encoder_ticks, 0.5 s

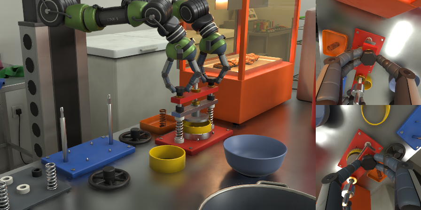R joints -19 12 84 16 -61 154, 571 -28 197, -1 -1 -100, -75 -66 1, 27, tips 0 -24 145, 12 20 146, -12 21 146. L joints -13 8 90 -17 -62 -153, 570 142 194, -1 1 -100, 98 19 -1, 27, tips 0 24 144, 12 -20 146, -12 -20 146. Torso joints 837. Base. Camera 1282 -932 488, -63 72 -29, 75 66 0
1836,2188,3009,2232,1358,3803,27,0,-24,145,12,20,146,-12,21,146,1904,2134,3074,1850,1343,307,27,0,24,144,12,-20,146,-12,-20,146,837,0,0,2048

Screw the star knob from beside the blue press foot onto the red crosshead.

1867,2216,2970,2396,1252,3498,36,0,-28,145,12,24,146,-12,25,146,1872,2161,3038,1694,1234,604,36,0,28,145,12,-24,146,-12,-25,146,837,0,0,2048
